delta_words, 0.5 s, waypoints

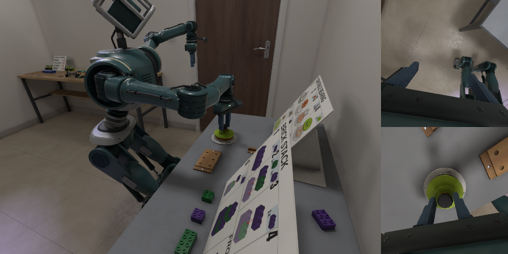R 134 423 816, -1 100 0, -72 -1 -70, 38. L 4 215 1311, 0 100 0, -7 0 -100, 110. Base. Camera 490, -3 46 89, 100 6 0

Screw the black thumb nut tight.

R right 0 ccw 61 L up 1 near 1 tipaway 0 B500500500
